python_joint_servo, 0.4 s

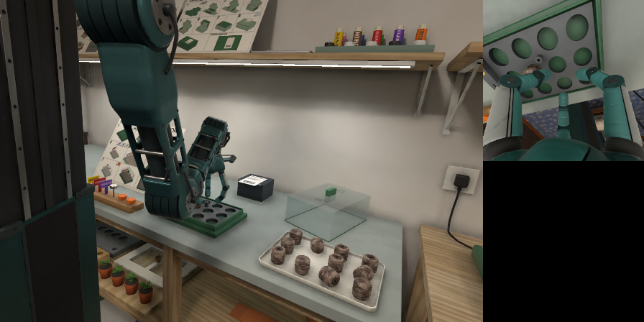R joints -82 16 107 16 -86 159, 109 432 87, -1 1 -100, 30 -95 -1, 47, tips 0 -32 152, 27 16 152, -28 16 152. Torso joints 727. Base. Camera 289 -395 421, -9 97 -24, 99 12 7
arm.servo_j([-1.430, 0.282, 1.867, 0.287, -1.498, 2.772])
arm.gripper.move(0.047)
arm.move_thumb(0.000, -0.032, 0.152)
arm.move_index(0.027, 0.016, 0.152)
arm.move_middle(-0.028, 0.016, 0.152)
torso.move(0.727)
base.move(0.000, 0.000, 0.000)

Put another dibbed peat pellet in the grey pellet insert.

arm.servo_j([-1.148, 0.177, 2.004, 0.460, -1.626, 2.545])
arm.gripper.move(0.048)
